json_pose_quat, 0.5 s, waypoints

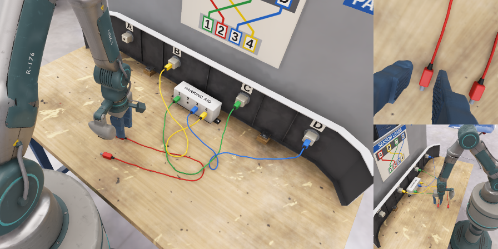R 408 123 864, 0 0 -100, -95 -32 0, 33. Base. Camera 27 -359 1594, 57 35 -75, 60 -80 9
{"arm": {"position": [0.408, 0.123, 0.864], "rotation": [0.001, -0.811, 0.585, 0.000], "gripper": 0.033}, "base": [0.000, 0.000, 0.000]}

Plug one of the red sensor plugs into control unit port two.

{"arm": {"position": [0.409, 0.125, 0.834], "rotation": [0.003, -0.796, 0.605, -0.002]}}
